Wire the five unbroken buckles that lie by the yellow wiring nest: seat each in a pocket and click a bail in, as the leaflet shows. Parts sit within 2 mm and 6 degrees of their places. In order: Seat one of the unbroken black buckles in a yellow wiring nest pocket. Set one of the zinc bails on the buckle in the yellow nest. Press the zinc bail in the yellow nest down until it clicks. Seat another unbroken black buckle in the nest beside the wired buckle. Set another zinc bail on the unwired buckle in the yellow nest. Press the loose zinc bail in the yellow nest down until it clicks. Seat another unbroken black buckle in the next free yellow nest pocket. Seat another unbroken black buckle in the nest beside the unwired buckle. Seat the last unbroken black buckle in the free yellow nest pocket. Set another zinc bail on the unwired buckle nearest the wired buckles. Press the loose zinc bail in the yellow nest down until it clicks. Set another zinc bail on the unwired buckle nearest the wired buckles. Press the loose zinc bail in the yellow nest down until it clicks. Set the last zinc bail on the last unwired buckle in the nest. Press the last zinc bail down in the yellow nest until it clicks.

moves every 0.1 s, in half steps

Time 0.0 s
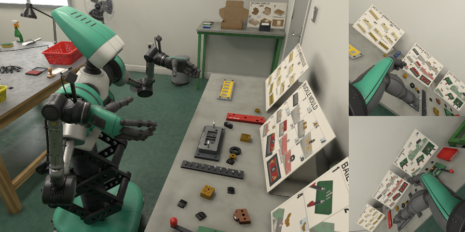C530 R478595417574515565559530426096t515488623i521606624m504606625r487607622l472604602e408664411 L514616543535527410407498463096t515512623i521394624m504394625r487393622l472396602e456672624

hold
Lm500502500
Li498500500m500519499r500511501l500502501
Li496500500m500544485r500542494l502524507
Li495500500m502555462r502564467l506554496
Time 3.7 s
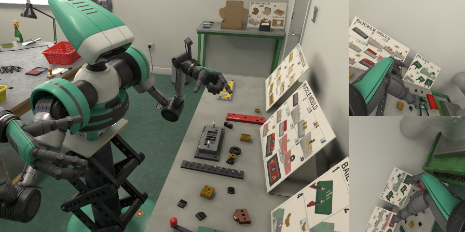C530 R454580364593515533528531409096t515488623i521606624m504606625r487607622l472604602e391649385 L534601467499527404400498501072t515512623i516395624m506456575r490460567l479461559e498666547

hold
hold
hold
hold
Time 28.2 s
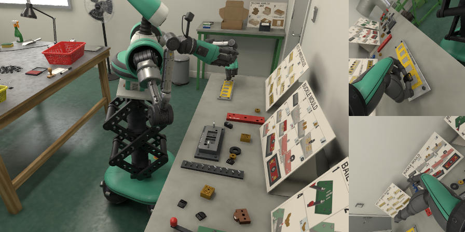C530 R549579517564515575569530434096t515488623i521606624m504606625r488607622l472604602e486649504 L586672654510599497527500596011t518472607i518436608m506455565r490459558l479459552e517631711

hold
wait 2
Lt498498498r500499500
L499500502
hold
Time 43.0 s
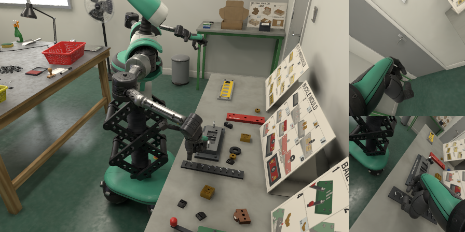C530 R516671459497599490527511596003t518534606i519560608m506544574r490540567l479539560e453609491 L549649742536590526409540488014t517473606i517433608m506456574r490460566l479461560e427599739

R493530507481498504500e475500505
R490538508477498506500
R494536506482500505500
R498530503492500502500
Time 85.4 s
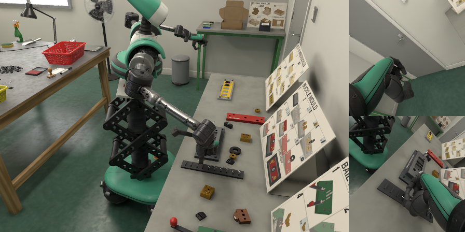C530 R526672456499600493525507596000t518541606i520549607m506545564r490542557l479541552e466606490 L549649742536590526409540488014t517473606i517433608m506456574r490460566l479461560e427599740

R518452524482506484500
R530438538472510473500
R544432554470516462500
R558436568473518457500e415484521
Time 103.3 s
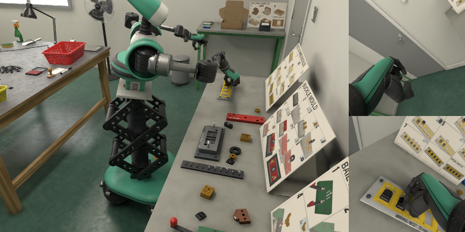C530 R588679641497599515597507477000t517538606i519555608m507545565r490542558l478541553e539620558 L549649742536590526409540488014t517473606i517433608m506456574r490460566l479461560e427599739

Rm500499507l501498505
Ri500501500m500500506r501497504l500499503
Rm500499503r501498503
R501498498m500500502r500499503l500500502
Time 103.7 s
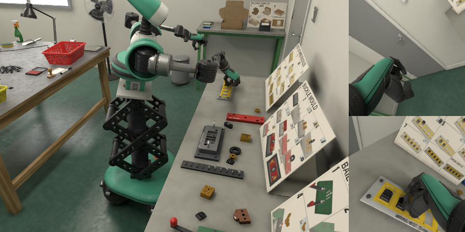C530 R588679641497599515597507477000t517537606i519557608m507543573r490539563l478540557e539620558 L549649742536590526409540488014t517473606i517433608m506456574r490460566l479461560e427599739

R501496498r500501503l501499502
R501492498m499501501l501499502
R500490500
R500488500500496500500m500500501
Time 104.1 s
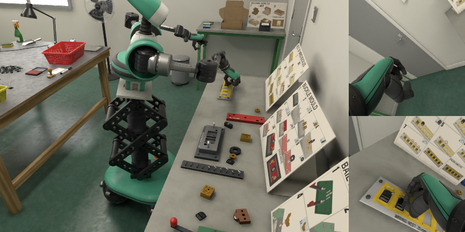C530 R589678640497599515597507477000t517537606i519557608m506544574r490540566l479539559e539620558 L549649742536590526409540488014t517473606i517433608m506456574r490460566l479461560e427599739

R499488502499482497500
R499486502497464493500e498486473
R497488501497440491500e497484460
R496492502496422488500e494488451
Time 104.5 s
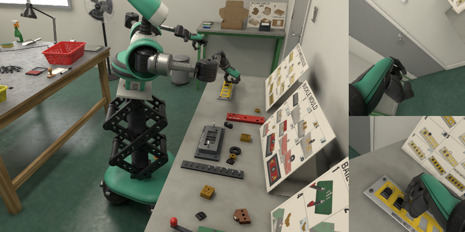C530 R588676641497599513600503501000t517537606i519557608m507543574r490540566l479539559e539618553 L549649742536590526409540488014t517473606i517433608m506456574r490460566l479461560e427599739

R496496502494414487500e493492452
R496496502493412488500
R496494502494410491500
R496494502494410491500
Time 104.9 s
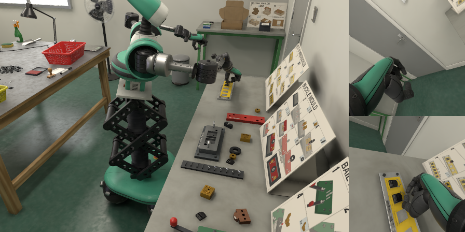C530 R587675641498600506581498559000t517537606i519557608m507543574r490540566l479539559e537616545 L549649742536590526409540488014t517473606i517433608m506456574r490460566l479461560e427599739

R498494503494412494500
R498496503493416496500
R498498503495434497500
R496498502498454499500
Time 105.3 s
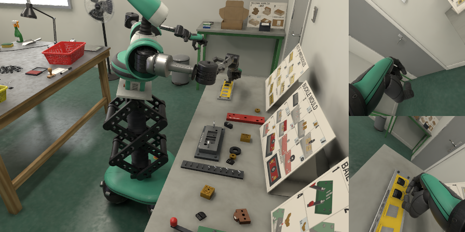C530 R587674642500600501536499593000t517537606i519557608m507543574r490540566l479539559e538618547 L549649742536590526409540488014t517473606i517433608m506456574r490460566l479461560e427599739

R497498501500476500500
Re502496504
hold
hold
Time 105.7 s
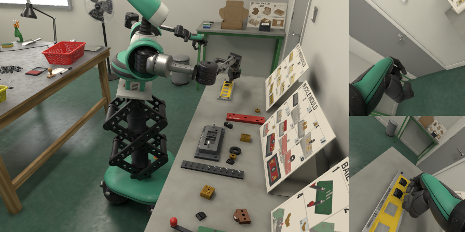C530 R587674642500600501526499597000t517537606i519557608m507543574r490540566l479539559e538618548 L549649742536590526409540488014t517473606i517433608m506456574r490460566l479461560e427600739

R500506500500498500500t500497500i499503500
R502510501500494500500t500496500i499504500
R502514501t500496500
R502512501i500502500
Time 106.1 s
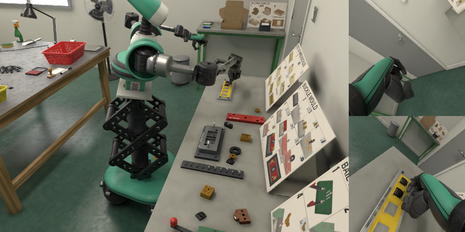C530 R587676642500600501523500597004t517533606i518561608m507543574r490540566l479539559e538620549 L549649742536590526409540488014t517473606i517433608m506456574r490460566l479461560e427600739

R500516500
R498516499
R498514499
R500510500
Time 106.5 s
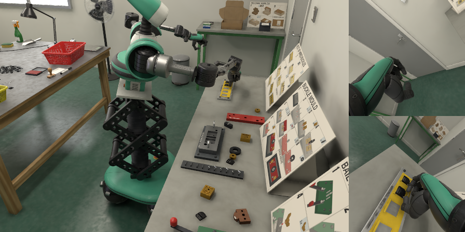C530 R587679642500600500523500597005t517533606i518561608m507543574r490540566l479539559e538621549 L549649742536590526409540488014t517473606i517433608m506456574r490460566l479461560e427600739

R500508500498502499500
R500508500498504499500
R500510500500504500500
R501512498500504500500t500500501i499501501
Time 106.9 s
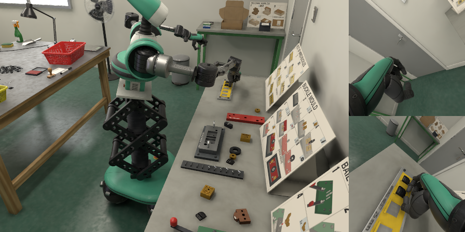C530 R587680642500600501525499597004t517533606i518560607m507543574r490540566l479539559e538621549 L549649742536590526409540488014t517473606i517433608m506456574r490460566l479461560e427599739

R499516497i499502502
R499520497
R499526497i499503502
R499532497t501499502i499503503
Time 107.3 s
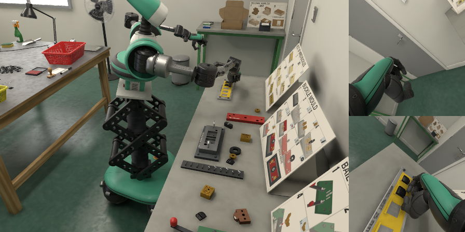C530 R587680642501600501526499596004t517533605i518560606m507543574r490540566l479539559e537622549 L549648742536590526409540488014t517473606i517433608m506456574r490460566l479461560e427599739

R499536497t501498502
R499540497t501498503i499503504
Rt501497503
R499538497t501497504i498504505
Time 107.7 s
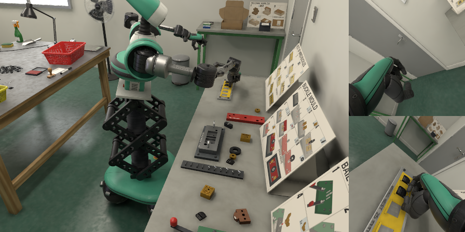C530 R587680642501600502526498596004t517533604i518560606m507543574r490540566l479539559e537622549 L549648742536590526409540488014t517473606i517433608m506456574r490460566l479461560e427599739

R499526497
R499514497
R499502497t502497505i498505506
R499490497t502496504i498506505
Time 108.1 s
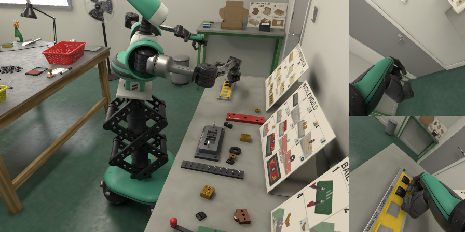C530 R587679642500600500526499597005t518533608i518561609m507543574r490540566l479539559e538622549 L549649742536590526409540488014t517473606i517433608m506456574r490460566l479461560e427600739

R499480497e501482498
R498472499
R498474499t499501498i500498498
R498486499t499502498i501496497
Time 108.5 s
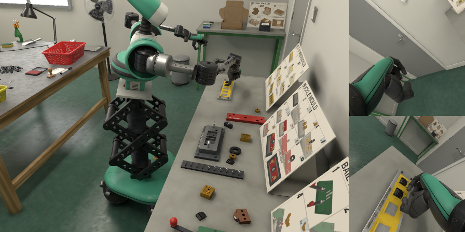C530 R587675642500600500526500596009t518530608i517565610m507543574r490540566l479539559e538619548 L549649742536590526409540488014t517473606i517433608m506456574r490460566l479461560e427599739

R500492500t499503498i501496497
hold
Rt500501499
hold
Rt500496499i500503499
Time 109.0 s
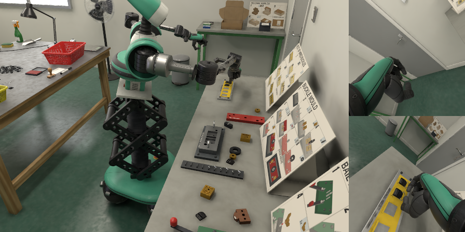C530 R587674642500600500526500596005t518533606i518562608m507543574r490540566l479539559e538618548 L549649742536590526409540488014t517473606i517433608m506456574r490460566l479461560e427599739

R498496499t499491500i499509499
R499490497t499490501
R502478494501502498500i499506500
R503466485504504493500t500497500
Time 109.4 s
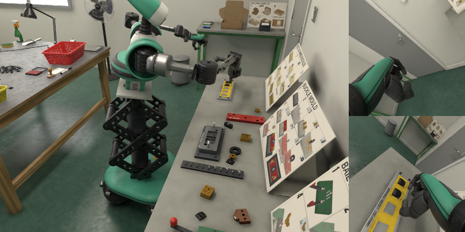C530 R587671641501600501527499596020t517523607i517571607m507543574r490540566l479539559e538617547 L549649742536590526409540488014t517473606i517433608m506456574r490460566l479461560e427599739

R506450466510510480500
R508436443517516470500
R511432419520524465500
R516442401522528466500e444484390
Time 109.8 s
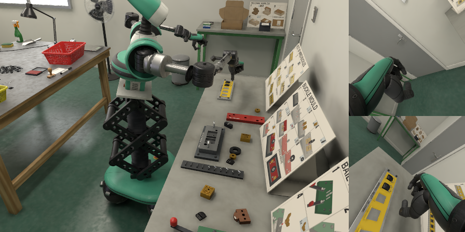C530 R590658629523597511538481591020t517522607i517571607m507543574r490540566l479539559e532613531 L549649742536590526409540488014t517473606i517433608m506456574r490460566l479461560e427599740

R522462388516534475500e438492401
R528480382513536484500e436502414
R531494377509538489500e437508428
R531500375508538491500e437512438
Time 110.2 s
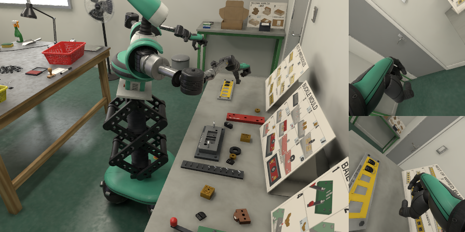C530 R596654604538592511556468576020t517522607i517571607m507543574r490540566l479539559e519613512 L549649742536590526409540488014t517473606i517433608m506456574r490460566l479461560e427599739

R532500373506540490500e438508446
R527504373507540493500e437504450
R521502375507538493500
R509502375508538495500
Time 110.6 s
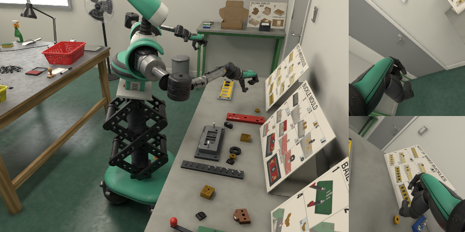C530 R601654578545589505573460556020t517522607i517571607m507543574r490540566l479539559e506614501 L549649742536590526409540488014t517473606i517433608m506456574r490460566l479461560e427599739

R492502376507540497500
R477500376506540499500
R467500377504538500500
R460500377506538502500
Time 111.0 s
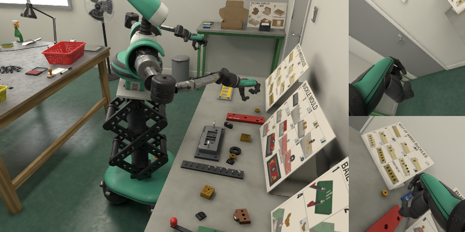C530 R596654552546589496585458532020t517522607i517571607m507543574r490540566l479539559e490613494 L549649742536590526409540488014t517473606i517433608m506456574r490460566l479461560e427599739

R457500382506538502500
R454500387506538502500
R448498400508536505500
R442498413509532508500
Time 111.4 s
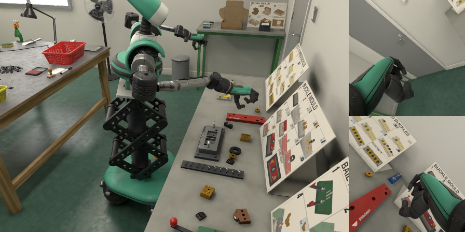C530 R586654529542590490591458506020t517522607i517571607m507543574r490540566l479539559e473608490 L549649742536590526409540488014t517473606i517433608m506456574r490460566l479461560e427599739

R434498425511530512500e425484499
R431496434513528513500
R427496439513528513500
R427496439512528515500
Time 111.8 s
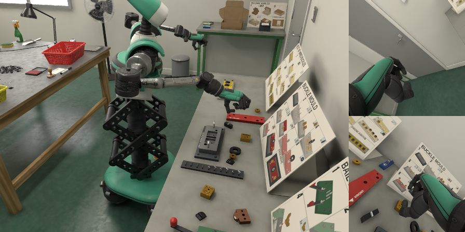C530 R571654516533594490593466484020t517522607i517571607m507543574r490540566l479539559e457605491 L549649742536590526409540488014t517473606i517433608m506456574r490460566l479461560e427599739

R427496439511528516500
R427494439511528516500
R427496439509530515500e435486520
R429496437509530515500e441490521
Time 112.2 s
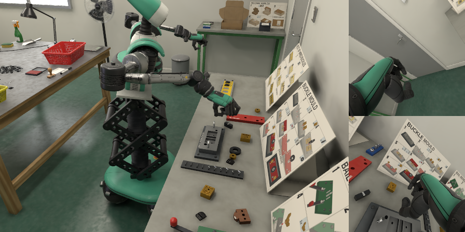C530 R555653503521597492590478462020t517522607i517571607m507543574r490540566l479539559e443600495 L549649742536590526409540488014t517473606i517433608m506456574r490460566l479461560e427599739

R429496437507530514500e444488524
R429496437507528514500e452484526
R432496442506526516500e459486523
R440496449505524515500
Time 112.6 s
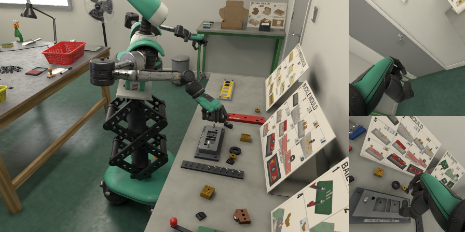C530 R540652491509599494582489444020t517522607i517571607m507543574r490540566l479539559e432598500 L549649742536590526409540488014t517473606i517433608m506456574r490460566l479461560e427599739

R457498463503518509500
R473500475501512506500
R487498487
R496498495499502502500
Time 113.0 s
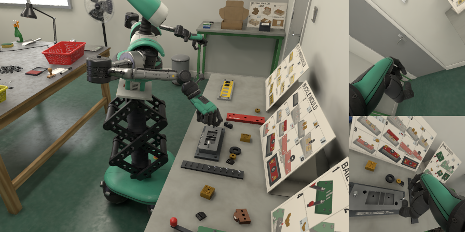C530 R535652486506600495578492438020t517522607i517571607m507543574r490540566l479539559e428596502 L549649742536590526409540488014t517473606i517433608m506456574r490460566l479461560e427599739

hold
hold
hold
B499497502
B497490506
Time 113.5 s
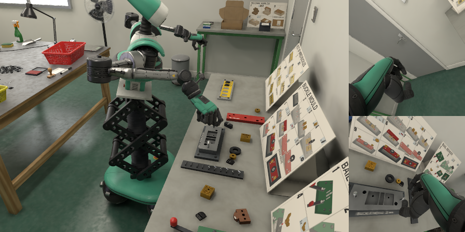C530 R536652486505600494578492438020t517522607i517571607m507543574r490540566l479539559e428596502 L549649742535590526409539488014t517473606i517433608m506456574r490460566l479461560e427599739

B496483511
B494476515
B492470519
B491463522
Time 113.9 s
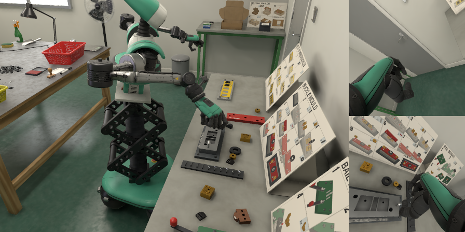C530 R540652479506600494581492442020t517522607i517571607m507543574r490540566l479539559e431596491 L541649735534590528410539484014t517473606i517433608m506456574r490460566l479461560e420599729

B490459526
B489454529
B488451531
B488448532
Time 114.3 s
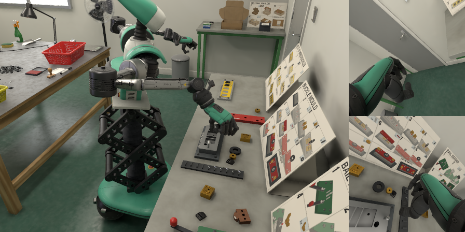C530 R548652468506600495586492449020t517522607i517571607m507543574r490540566l479539559e439596472 L528649723532590531411540476014t517473606i517433608m506456574r490460566l479461560e409599707

B488447533
B488446533
B487447533
B487449532
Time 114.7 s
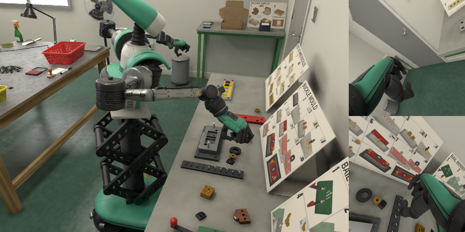C530 R559652455506600496590492457020t517522607i517571607m507543574r490540566l479539559e450596449 L515649708529590534414540468014t517473606i517433608m506456574r490460566l479461560e398599681

B488452530
B490455528
B491460525
B492466522
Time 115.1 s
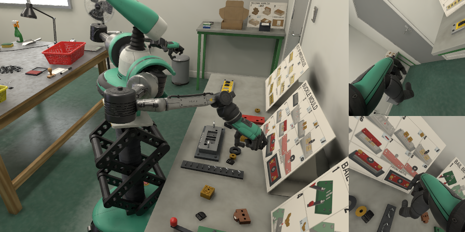C530 R569652446507600496593492465020t517522607i517571607m507543574r490540566l479539559e461596431 L505648694526590536417540462014t517473606i517433608m506456574r490460566l479461560e390599658

B492472518
B494478514
B496485509
B498493504
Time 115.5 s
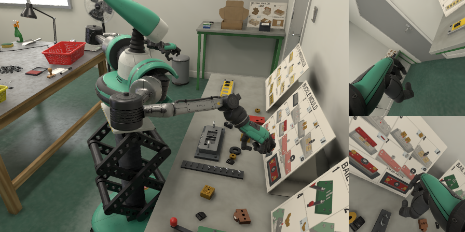C530 R573652442507600497594492468020t517522607i517571607m507543574r490540566l479539559e467596422 L501648688525590537418540459014t517473606i517433608m506456574r490460566l479461560e387599645

hold
hold
hold
hold
